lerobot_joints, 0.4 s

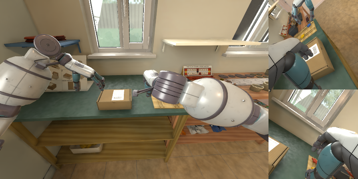R joints 103 46 -61 136 19 -94 70, 714 -103 167, 50 -2 -86, 86 0 50, 60, tips 21 18 153, 30 98 154, 6 99 154. L joints 93 41 -26 101 88 -99 -41, 743 229 160, 15 4 -99, -10 99 3, 116, tips 22 10 153, 30 -126 154, 6 -126 155. Torso joints 274. Base. Head -3 33. Camera 269 -5 444, 84 -5 -54, -5 -100 0
{"right_j1.pos": 103.1, "right_j2.pos": 45.8, "right_j3.pos": -61.3, "right_j4.pos": 136.0, "right_j5.pos": 19.3, "right_j6.pos": -94.4, "right_j7.pos": 70.0, "right_grip.pos": 50, "right_thumb_x.pos": 20.9, "right_thumb_y.pos": 18.1, "right_thumb_z.pos": 153.1, "right_index_x.pos": 30.0, "right_index_y.pos": 98.1, "right_index_z.pos": 154.5, "right_middle_x.pos": 5.6, "right_middle_y.pos": 98.6, "right_middle_z.pos": 154.0, "left_j1.pos": 93.0, "left_j2.pos": 41.4, "left_j3.pos": -26.1, "left_j4.pos": 101.4, "left_j5.pos": 87.6, "left_j6.pos": -99.4, "left_j7.pos": -41.2, "left_grip.pos": 97, "left_thumb_x.pos": 21.8, "left_thumb_y.pos": 10.1, "left_thumb_z.pos": 152.8, "left_index_x.pos": 29.9, "left_index_y.pos": -125.9, "left_index_z.pos": 154.3, "left_middle_x.pos": 5.8, "left_middle_y.pos": -126.2, "left_middle_z.pos": 154.8, "t1.pos": 274.4, "forward.pos": 0.0, "left.pos": 0.0, "turn_left.pos": 0.0, "pan.pos": -3.1, "tilt.pos": 32.5}

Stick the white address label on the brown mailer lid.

{"right_j1.pos": 103.1, "right_j2.pos": 45.8, "right_j3.pos": -61.3, "right_j4.pos": 136.0, "right_j5.pos": 19.2, "right_j6.pos": -94.4, "right_j7.pos": 70.0, "right_grip.pos": 51, "right_thumb_x.pos": 21.0, "right_thumb_y.pos": 17.9, "right_thumb_z.pos": 153.1, "right_index_x.pos": 30.0, "right_index_y.pos": 98.4, "right_index_z.pos": 154.5, "right_middle_x.pos": 5.6, "right_middle_y.pos": 98.7, "right_middle_z.pos": 153.9, "left_j1.pos": 93.1, "left_j2.pos": 44.7, "left_j3.pos": -23.7, "left_j4.pos": 100.0, "left_j5.pos": 90.4, "left_j6.pos": -101.5, "left_j7.pos": -44.0, "left_grip.pos": 98, "left_thumb_x.pos": 21.2, "left_thumb_y.pos": 9.7, "left_thumb_z.pos": 152.4, "left_index_x.pos": 30.0, "left_index_y.pos": -125.7, "left_index_z.pos": 154.4, "left_middle_x.pos": 6.3, "left_middle_y.pos": -126.3, "left_middle_z.pos": 154.1, "t1.pos": 274.4, "forward.pos": 0.0, "left.pos": 0.0, "turn_left.pos": 0.0, "pan.pos": -3.0, "tilt.pos": 32.7}
